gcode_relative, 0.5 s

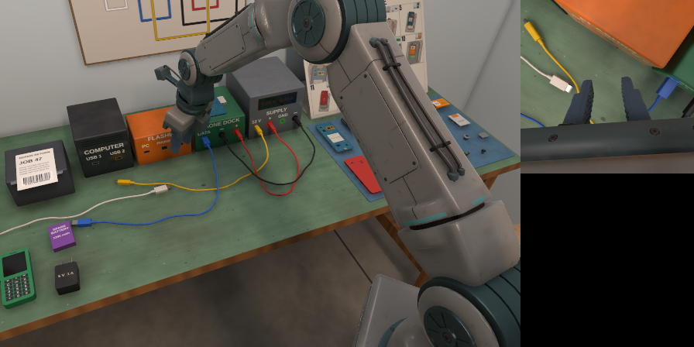R 651 -325 85, 29 -2 -96, -12 -99 -2, 32. Base. Camera 217 328 718, 25 -69 -68, -92 -39 5

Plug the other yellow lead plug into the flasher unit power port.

G91 G1 X50.9 Y66.9 Z-11.2 A-0.8 B-2.3 C19.6 S31.9
